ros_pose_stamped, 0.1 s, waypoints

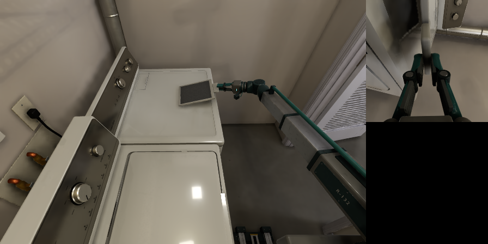R 958 306 987, 34 91 -23, 0 25 97, 11. Base. Camera 33 517 1669, 68 2 -74, 0 -100 -2
pose: {position: {x: 0.9578, y: 0.3063, z: 0.9874}, orientation: {x: 0.105, y: 0.778, z: 0.604, w: 0.138}}
gripper: {position: 0.0112}
base: {forward: 0.0000, left: 0.0000, turn_left: 0.000}

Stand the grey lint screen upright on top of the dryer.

pose: {position: {x: 0.9580, y: 0.3066, z: 0.9916}, orientation: {x: 0.104, y: 0.776, z: 0.606, w: 0.139}}
gripper: {position: 0.0000}
base: {forward: 0.0004, left: 0.0000, turn_left: 0.000}
